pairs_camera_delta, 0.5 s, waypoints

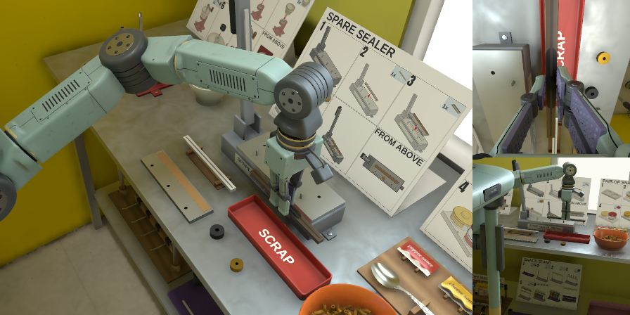R 91 76 904, -4 72 69, -82 37 -44, 13. Camera 1574, 5 -72 -69

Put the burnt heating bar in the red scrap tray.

position x=-7 y=+51 z=+19 rotation rx=-0.1 ry=-0.5 rz=-0.2 grip=-5
